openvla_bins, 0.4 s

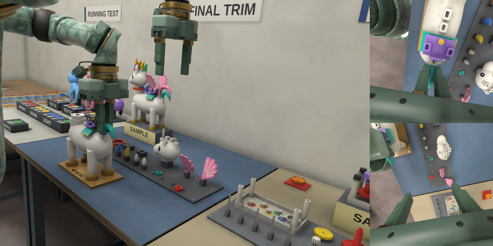R -30 -129 690, -8 96 26, 68 -14 72, 76. L -199 11 703, -4 97 22, 67 -14 73, 11. Base. Camera 355, 8 -96 -25

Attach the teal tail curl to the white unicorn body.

128 128 128 128 128 128 177 126 141 131 128 128 128 14 128 128 128
